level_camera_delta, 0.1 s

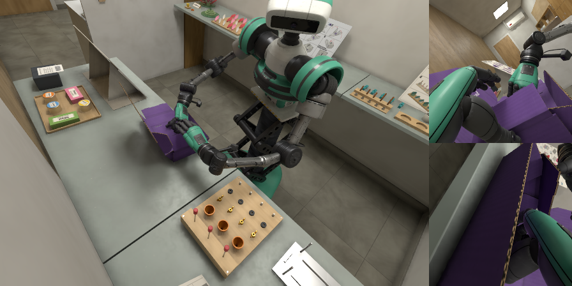R -126 738 738, -62 71 -34, 46 -3 -89, 59, tips 16 -3 125, 15 98 125, 6 43 74, -10 40 66, -22 39 59. L -38 650 639, -43 68 59, 40 73 -55, 96, tips 15 10 123, 21 -104 125, 4 -105 125, -13 -105 122, -28 -103 103. Base. Camera 1574, 8 73 68, 99 -11 0

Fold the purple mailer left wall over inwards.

R502509500498500497485t513507501i500500500m500500500r500500499l500500499 L499501500500500500499t501496501i500500500m500500500r500500500l500500500 B500500500
